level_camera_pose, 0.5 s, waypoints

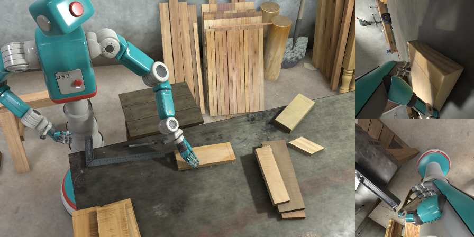R -365 1186 848, 98 21 4, -21 98 -1, 42, tips 10 5 82, 14 57 83, 3 57 83, -8 57 81, -18 58 72. L 119 1195 779, 63 77 12, -19 0 98, 63, tips 9 16 77, 13 -75 79, 2 -73 80, -8 -68 80, -18 -68 68. Camera 1213, 4 78 63, 100 -5 0
R409797462598521504479598499042t500500500i500500500m500500500r500500500l500500500 L530799445563577512481500598063t500500500i500500500m500500500r500500500l500500500

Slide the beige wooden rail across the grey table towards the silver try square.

R409796462598521504479598499043t500499500 L516799430563577512482500598063t499493502i502511503m500505501
